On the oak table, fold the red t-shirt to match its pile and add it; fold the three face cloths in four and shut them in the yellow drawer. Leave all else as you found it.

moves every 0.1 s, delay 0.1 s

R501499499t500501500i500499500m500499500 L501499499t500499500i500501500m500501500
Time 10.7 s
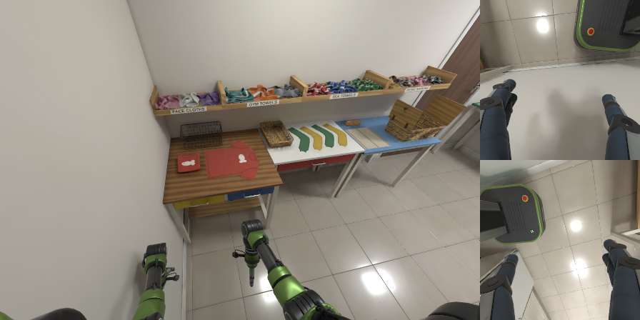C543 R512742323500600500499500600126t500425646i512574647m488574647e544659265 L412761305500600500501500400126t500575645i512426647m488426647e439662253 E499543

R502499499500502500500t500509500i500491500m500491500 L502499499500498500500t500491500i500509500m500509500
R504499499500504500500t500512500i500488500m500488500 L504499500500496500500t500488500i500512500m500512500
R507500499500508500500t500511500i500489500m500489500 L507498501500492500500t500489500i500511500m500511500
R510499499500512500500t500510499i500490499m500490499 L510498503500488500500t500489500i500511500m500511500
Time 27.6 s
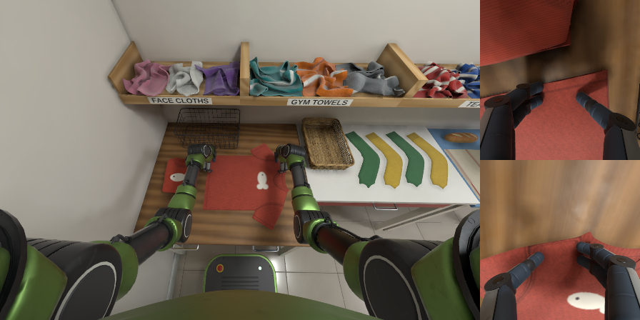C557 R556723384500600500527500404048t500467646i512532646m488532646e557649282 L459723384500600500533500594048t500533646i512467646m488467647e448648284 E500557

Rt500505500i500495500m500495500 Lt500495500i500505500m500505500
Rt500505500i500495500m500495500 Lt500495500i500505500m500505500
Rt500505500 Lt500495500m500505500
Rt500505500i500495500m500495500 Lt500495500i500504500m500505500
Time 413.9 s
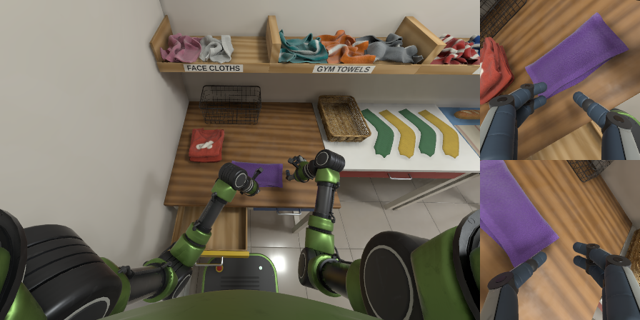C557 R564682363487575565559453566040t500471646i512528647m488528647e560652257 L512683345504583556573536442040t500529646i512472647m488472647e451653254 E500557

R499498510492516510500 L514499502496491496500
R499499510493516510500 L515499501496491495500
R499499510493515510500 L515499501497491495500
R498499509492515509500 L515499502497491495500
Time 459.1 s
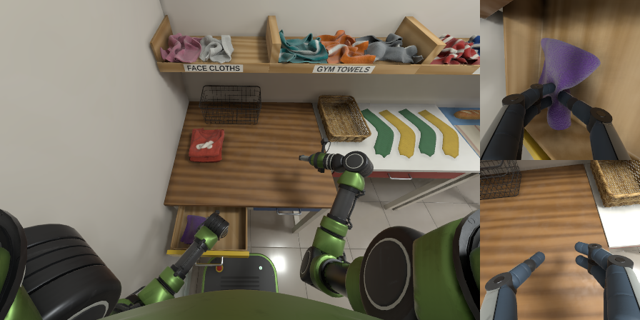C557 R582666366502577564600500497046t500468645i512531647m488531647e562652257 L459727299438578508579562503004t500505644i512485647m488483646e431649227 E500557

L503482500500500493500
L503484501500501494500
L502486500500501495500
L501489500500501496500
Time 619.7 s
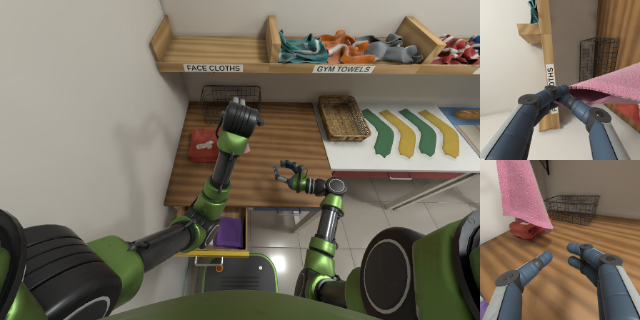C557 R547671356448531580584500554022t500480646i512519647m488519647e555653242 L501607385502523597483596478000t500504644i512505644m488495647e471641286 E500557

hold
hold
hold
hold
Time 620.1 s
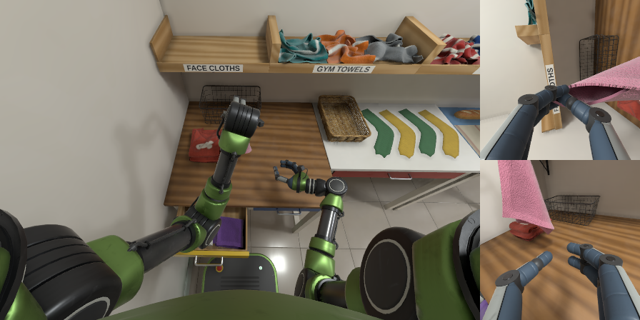C558 R542675352447531579583500555022t500480646i512519647m488519647e551657238 L496612380501524597480595477000t500504644i512505644m488495647e467645281 E500557

hold
L498499499
hold
hold
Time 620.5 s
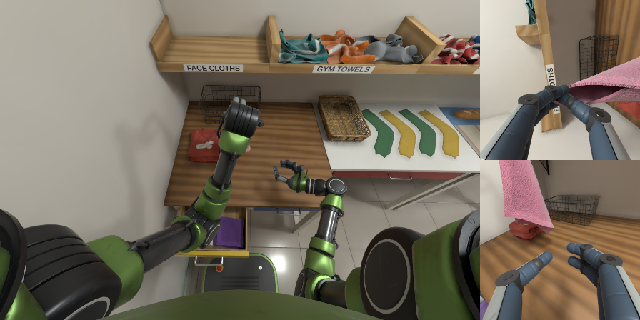C557 R547671356448531580584500554022t500480646i512519647m488519647e555653242 L501607385502524597479595477000t500504644i512505644m488495647e472641286 E500557

hold
hold
hold
hold
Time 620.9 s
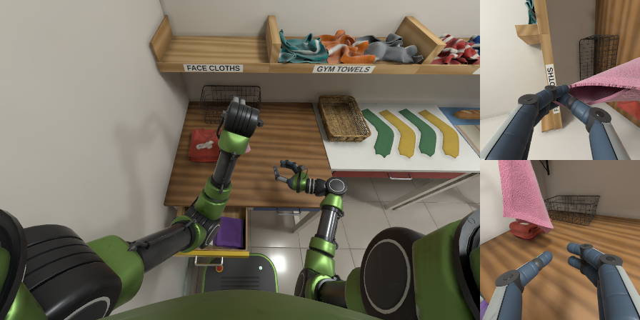C557 R547671356448531580584500554022t500480646i512519647m488519647e555653242 L501607385502524597479595477000t500504644i512505644m488495647e472641286 E500557

hold
hold
hold
hold
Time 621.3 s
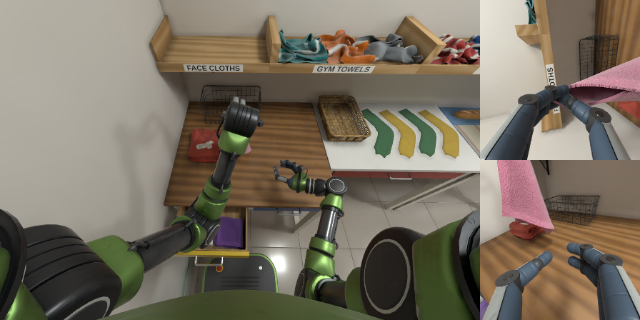C557 R547671356448531580584500554022t500480646i512519647m488519647e555653242 L501607385502524597479595477000t500504644i512505644m488495647e472641286 E500557

hold
hold
hold
hold
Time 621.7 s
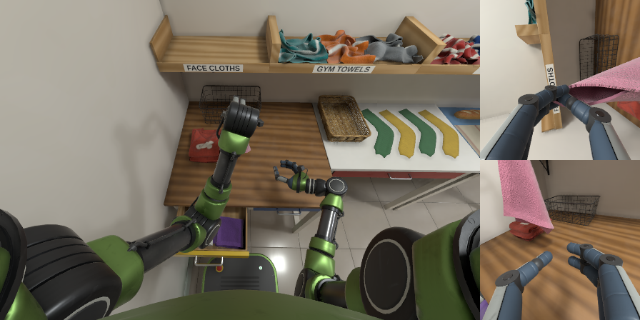C557 R547671356448531580584500554022t500480646i512519647m488519647e555653242 L501607385502524597479595477000t500504644i512505644m488495647e472641286 E500557

hold
hold
hold
hold
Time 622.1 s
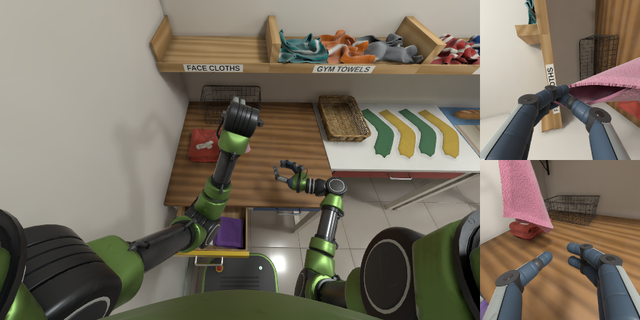C557 R547671356448531580584500554022t500480646i512519647m488519647e555653242 L501607385502524597479595477000t500504644i512505644m488495647e472641286 E500557

hold
hold
hold
hold
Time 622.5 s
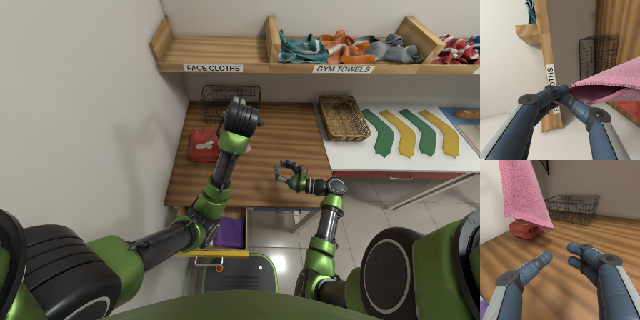C557 R547671356448531580584500554022t500480646i512519647m488519647e555653242 L501607385502524597479595477000t500504644i512505644m488495647e472641286 E500557

hold
hold
hold
hold
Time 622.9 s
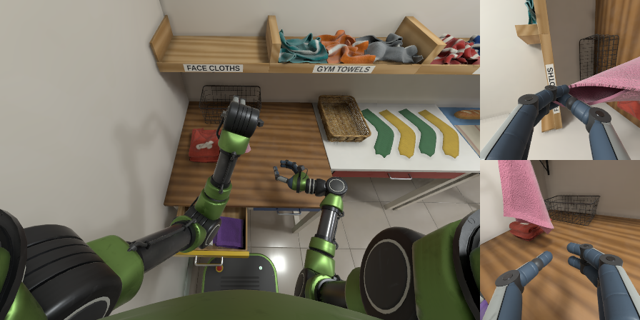C557 R547671356448531580584500554022t500480646i512519647m488519647e555653242 L501607385502524597479595477000t500504644i512505644m488495647e472641286 E500557

hold
hold
hold
hold
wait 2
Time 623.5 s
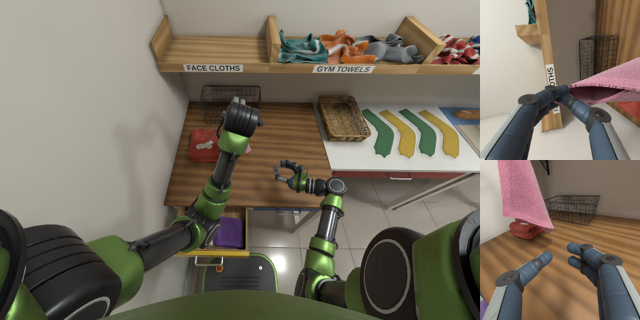C557 R547671356448531580584500554022t500480646i512519647m488519647e555653242 L501607385502524597479595477000t500504644i512505644m488495647e472641286 E500557

hold
hold
hold
hold
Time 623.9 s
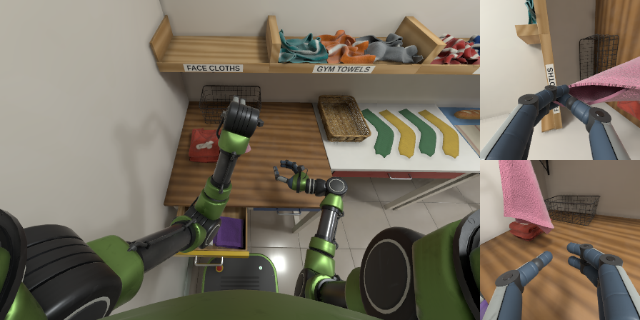C557 R547671356448531580584500554022t500480646i512519647m488519647e555653242 L501607385502524597479595477000t500504644i512505644m488495647e472641286 E500557

hold
hold
hold
hold
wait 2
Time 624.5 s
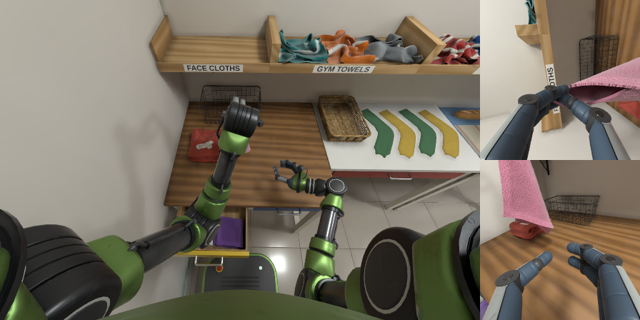C557 R547671356448531580584500554022t500480646i512519647m488519647e555653242 L501607385502524597479595477000t500504644i512505644m488495647e472641286 E500557

hold
hold
hold
hold
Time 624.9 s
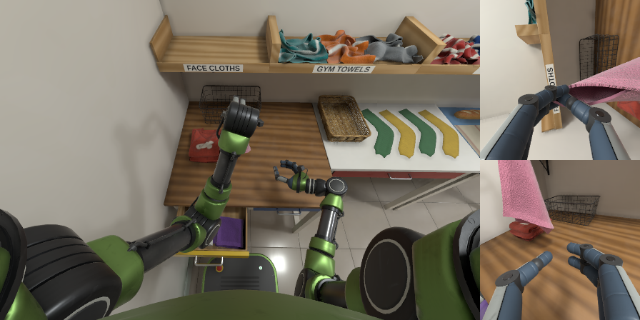C557 R547671356448531580584500554022t500480646i512519647m488519647e555653242 L501607385502524597479595477000t500504644i512505644m488495647e472641286 E500557

hold
hold
hold
hold
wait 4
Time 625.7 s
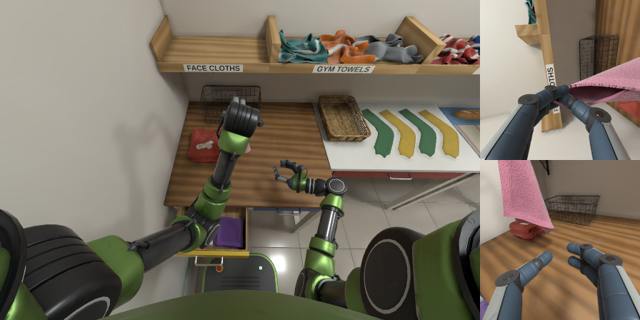C557 R547671356448531580584500554022t500480646i512519647m488519647e555653242 L501607385502524597479595477000t500504644i512505644m488495647e472641286 E500557

hold
hold
hold
hold
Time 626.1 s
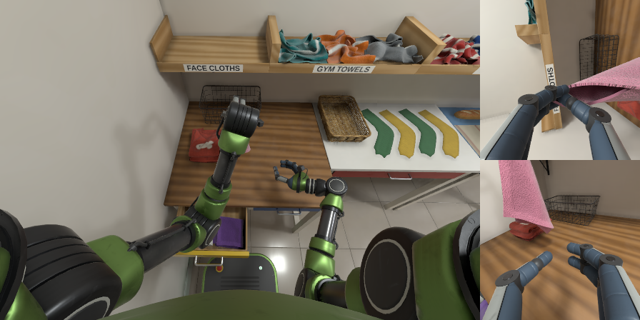C557 R547671356448531580584500554022t500480646i512519647m488519647e555653242 L501607385502524597479595477000t500504644i512505644m488495647e472641286 E500557

hold
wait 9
L499499499501499499500
L499499499501498498500
L498498498502496497500
